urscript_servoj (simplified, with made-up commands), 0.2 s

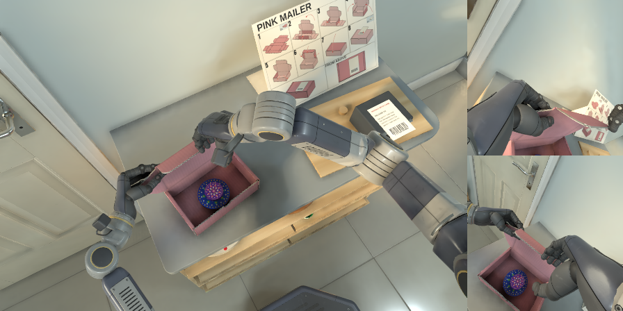R joints 4 69 -46 86 42 -92 37, 538 59 242, -5 17 -98, 93 38 2, 45, tips 15 16 125, 21 76 126, 4 76 125, -12 76 122, -28 77 109. L joints 46 31 -35 78 89 -57 15, 602 185 167, 17 -97 -17, -98 -17 0, 0, tips 16 -36 125, 21 -51 125, 4 -51 123, -12 -51 122, -27 -50 108. Torso joints 550. Base. Camera 190 149 915, 43 -17 -89, -46 -88 -6
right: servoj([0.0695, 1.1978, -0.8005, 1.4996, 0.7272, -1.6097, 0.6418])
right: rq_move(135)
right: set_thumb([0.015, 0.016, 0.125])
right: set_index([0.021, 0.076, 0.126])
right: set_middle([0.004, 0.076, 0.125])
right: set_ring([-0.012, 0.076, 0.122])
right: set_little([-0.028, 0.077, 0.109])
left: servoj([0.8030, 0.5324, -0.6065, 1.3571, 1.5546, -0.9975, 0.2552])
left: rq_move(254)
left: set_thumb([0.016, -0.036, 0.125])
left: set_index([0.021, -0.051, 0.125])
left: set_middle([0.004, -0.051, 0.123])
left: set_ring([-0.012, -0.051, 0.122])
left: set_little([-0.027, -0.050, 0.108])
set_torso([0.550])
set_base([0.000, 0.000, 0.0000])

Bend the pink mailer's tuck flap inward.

right: servoj([0.2199, 1.1012, -0.6865, 1.5373, 0.8227, -1.5691, 0.5709])
right: rq_move(170)
right: set_thumb([0.015, 0.024, 0.125])
right: set_index([0.021, 0.070, 0.126])
right: set_middle([0.004, 0.071, 0.125])
right: set_ring([-0.012, 0.071, 0.122])
right: set_little([-0.028, 0.072, 0.109])
left: servoj([0.8040, 0.5325, -0.6064, 1.3559, 1.5550, -0.9992, 0.2551])
left: rq_move(239)
left: set_thumb([0.016, -0.034, 0.124])
left: set_index([0.021, -0.057, 0.125])
left: set_middle([0.004, -0.055, 0.123])
left: set_ring([-0.012, -0.055, 0.121])
left: set_little([-0.028, -0.055, 0.108])
set_base([0.000, 0.000, -0.0003])
